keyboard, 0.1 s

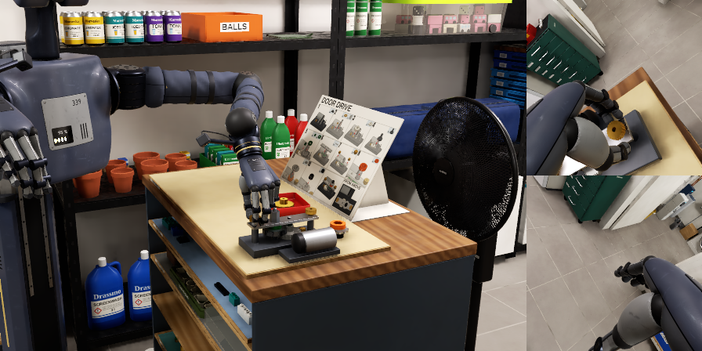R -374 284 910, 0 100 0, 82 0 -58, 96, tips 15 -12 123, 21 106 124, 4 106 125, -13 107 122, -28 104 102. L -20 496 1313, 0 100 0, -43 0 90, 32, tips 15 -23 124, 24 -70 125, 6 -70 125, -10 -40 66, -22 -40 59. Base. Camera 590, 0 29 96, 100 0 0

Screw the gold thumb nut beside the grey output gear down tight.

L> q10
